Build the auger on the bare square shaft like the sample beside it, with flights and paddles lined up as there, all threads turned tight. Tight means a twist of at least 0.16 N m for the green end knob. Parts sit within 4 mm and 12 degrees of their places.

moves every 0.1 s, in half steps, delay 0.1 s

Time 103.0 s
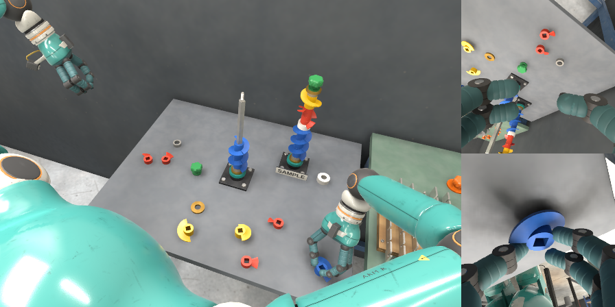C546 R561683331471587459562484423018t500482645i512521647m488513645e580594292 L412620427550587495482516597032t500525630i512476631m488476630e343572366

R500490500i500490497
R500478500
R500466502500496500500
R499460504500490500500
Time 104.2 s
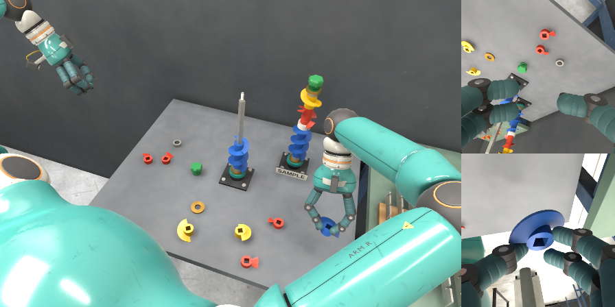C546 R561654345501587451595484474017t500482645i512521647m488512644e573582303 L412620427550587495482516597032t500525630i512476631m488476630e343572366

R489434544500444500500e467466531
R487434545500444500500e465462525
R485432545502444500500e460454523
R484434543502446500500e459452517
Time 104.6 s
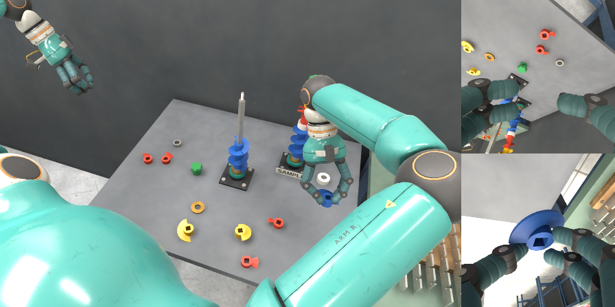C546 R559640354522587456597483515017t500482645i512521647m488512644e566575309 L412620427550587495482516597032t500525630i512476631m488476630e343572366

R482434544502444500500
R480436542500444500500
R478436543500444500500
R476436543502444500500
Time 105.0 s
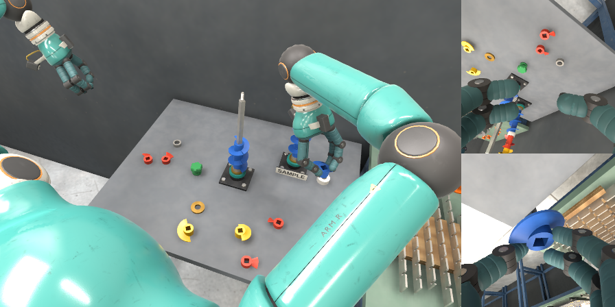C546 R556625364538587469583483553017t500482645i512521647m488512644e558566312 L412620427550587495483516597032t500525630i512476631m488476630e343572366

R472438544502444500500e472470505
R470440543500444500500
R466442544502444500500
R463444542502446500500
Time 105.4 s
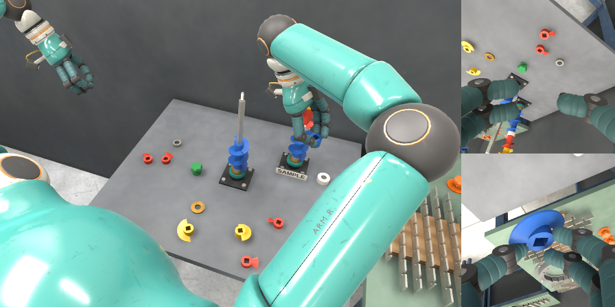C546 R550612374547587487555482582017t500482645i512521647m488512644e553561314 L412620427550587495482516597032t500525630i512476631m488476630e343572366

R458446544500444500500
R453452543500444500500
R449456542502444501500
R444462541502444501500
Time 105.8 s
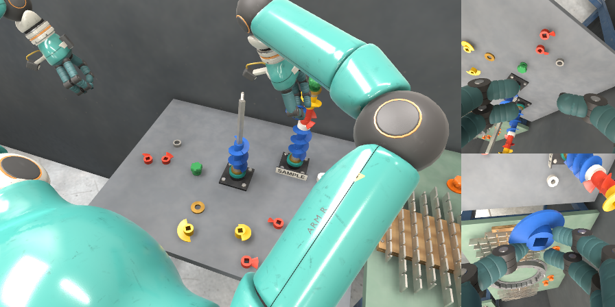C546 R541601384548587508517482597017t500482645i512521647m488512644e549557315 L412620427550587495482516597032t500525630i512476631m488476630e343572366

R441470542500444502500
R439478543500444500500
R437490543500444500500
R434500542500444502500
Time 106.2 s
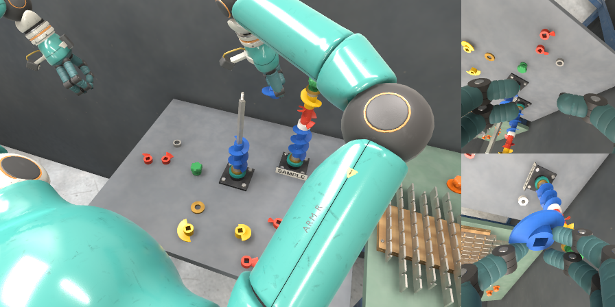C546 R528595394540587527476482595017t500482645i512521647m488512644e545557317 L412620427550587495482516597032t500525630i512476631m488476630e343572366

R439510544500446502500e492510517
R445516545502450501500e492512518
R460518537500460502500t500505499i500489496
R476514527500472502500
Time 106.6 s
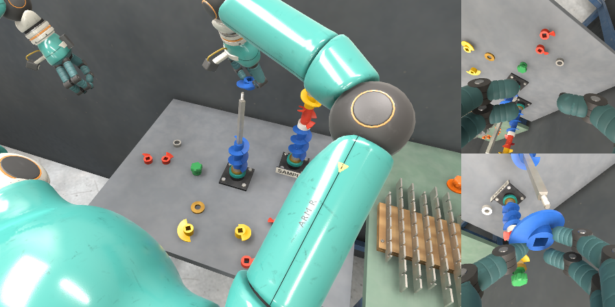C546 R515597404527588540442481580017t500482645i512521647m488512644e543559321 L412620427550587495482516597032t500525630i512476631m488476630e343571366

R491506513
hold
hold
R500500500500500500500t500507498m500499500
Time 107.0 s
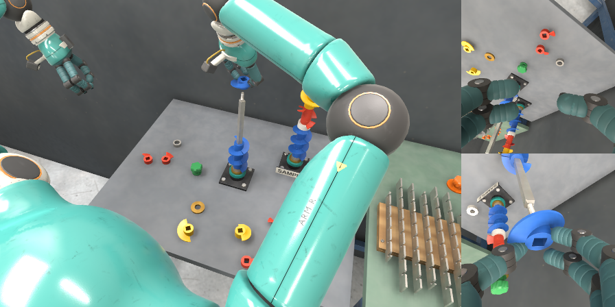C546 R513598407522588542436481574018t500481645i512520646m488512644e543561323 L412620427550587495482516597032t500525630i512476631m488476630e343572366

R500502500
R500514502497500497500
R501528504496502493500
R499540502
R498544500
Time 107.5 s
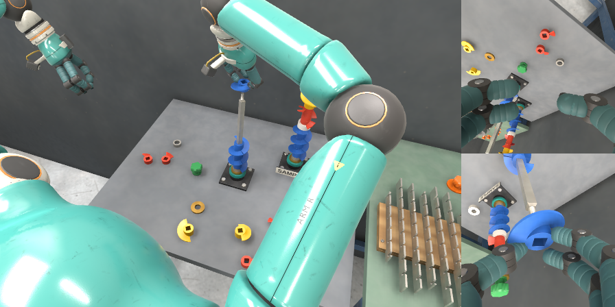C546 R513601407525588541436483575017t500482646i512520646m488512644e542562324 L412620427550587495482516597032t500525630i512476631m488476630e343572366

R502544500
R502546500e509512502
R500558500
R500572500
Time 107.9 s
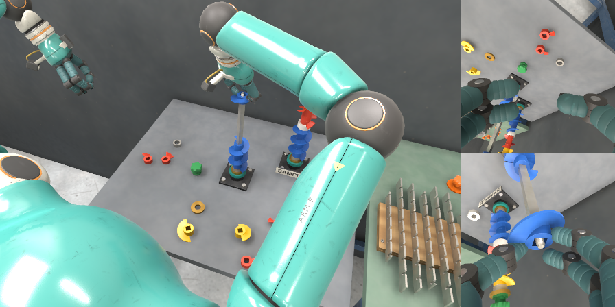C546 R513611407526588541436484575017t500482646i512520646m488512644e544565325 L412620427550587495483516597032t500525630i512476631m488476630e343572366

R500592500
R500606500e512538515
R500604500
R500590500
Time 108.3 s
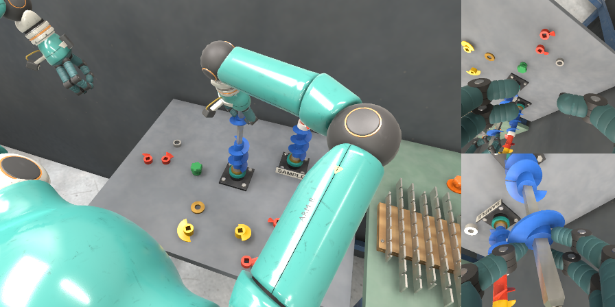C546 R513630407526588540436484575017t500482646i512520646m488512644e547572328 L412620427550587495482516597032t500525630i512476631m488476630e343572366

R502566500
R502542500t500505498i500493498
R500520500t500502499i500497499
Rt500499500i500501500m500501500
